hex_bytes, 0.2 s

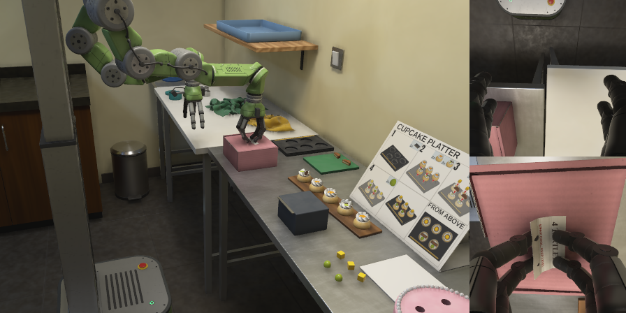R 72 626 1621, -6 100 -2, 94 6 33, 15, tips 18 -18 146, 18 13 146, -18 14 146, -18 -19 147. L -163 594 1735, 0 100 0, -33 0 94, 126, tips 18 74 147, 18 -75 147, -18 -74 147, -18 74 147. Base. Camera 724, 1 40 92, 100 -2 0

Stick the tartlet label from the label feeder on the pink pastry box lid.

80480283292D8047FDFB28008677DF8007937DD8007877D18008A67C9800800800800800800000800800800800800800800800800800800800800800800
